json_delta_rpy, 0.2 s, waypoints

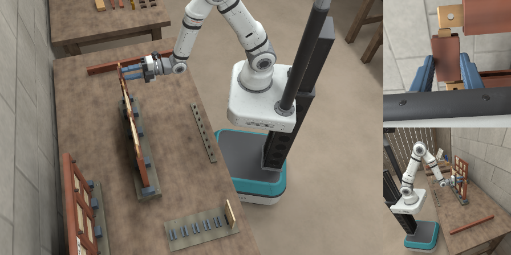R 606 198 319, 91 41 0, 0 0 -100, 35. Base. Camera 177 1111 1334, 9 -56 -82, -99 -16 0

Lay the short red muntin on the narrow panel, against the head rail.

{"arm": {"position": {"x": 0.2, "y": 0.0, "z": -6.7}, "rotation": {"roll": 0.2, "pitch": 0.5, "yaw": 0.1}, "grip": 0.23}, "base": {"forward": 0.9, "left": 0.0, "turn_left": 0.0}}
